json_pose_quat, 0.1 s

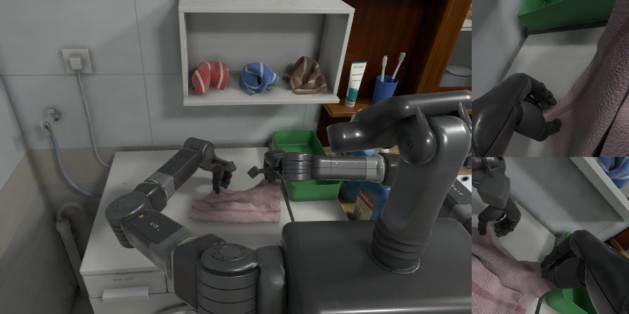R 529 77 121, 30 1 -95, 94 15 30, 0, tips 14 39 125, 23 51 126, 4 50 126, -13 47 122, -28 49 109. L 608 221 17, -3 2 -100, -82 57 3, 24, tips 14 -27 124, 21 -66 126, 4 -66 125, -12 -67 121, -28 -69 110. Base. Camera -301 249 786, 81 -7 -58, -6 -100 3
{"right": {"position": [0.529, 0.077, 0.121], "rotation": [0.114, 0.646, 0.748, 0.102], "gripper": 0.000, "thumb": [0.014, 0.039, 0.125], "index": [0.023, 0.051, 0.126], "middle": [0.004, 0.050, 0.126], "ring": [-0.013, 0.047, 0.122], "little": [-0.028, 0.049, 0.109]}, "left": {"position": [0.608, 0.221, 0.017], "rotation": [0.007, 0.464, -0.886, -0.014], "gripper": 0.024, "thumb": [0.014, -0.027, 0.124], "index": [0.021, -0.066, 0.126], "middle": [0.004, -0.066, 0.125], "ring": [-0.012, -0.067, 0.121], "little": [-0.028, -0.069, 0.110]}, "base": [0.000, 0.000, 0.000]}

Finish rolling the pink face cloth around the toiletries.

{"right": {"thumb": [0.018, 0.063, 0.114], "index": [0.020, 0.038, 0.121], "middle": [0.005, 0.043, 0.123], "little": [-0.028, 0.048, 0.109]}, "left": {"position": [0.607, 0.222, 0.014], "rotation": [0.009, 0.463, -0.886, -0.017], "gripper": 0.015, "thumb": [0.015, -0.031, 0.125], "index": [0.021, -0.060, 0.126], "middle": [0.004, -0.062, 0.126], "ring": [-0.012, -0.063, 0.121], "little": [-0.028, -0.063, 0.110]}}
